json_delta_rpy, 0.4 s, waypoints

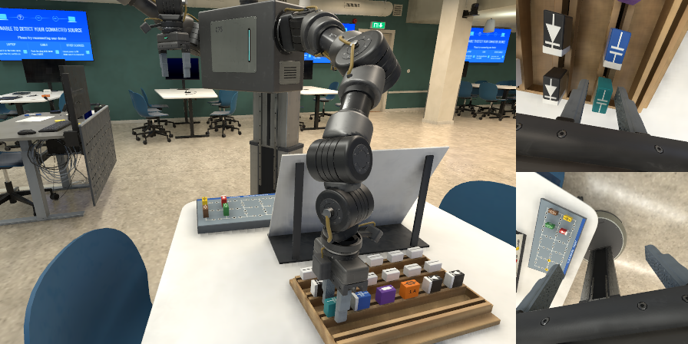R 300 -99 455, 0 0 -100, 0 -100 0, 110. L 481 607 50, 0 0 -100, 54 84 0, 36. Base. Camera 936 812 479, -71 -62 -32, -66 75 0

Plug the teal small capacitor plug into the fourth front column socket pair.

{"right": {"position": {"x": 0.4, "y": 0.0, "z": -0.1}}, "left": {"position": {"x": 0.1, "y": -0.2, "z": -0.2}, "rotation": {"roll": 0.0, "pitch": -0.1, "yaw": 0.0}, "grip": 0.00}}
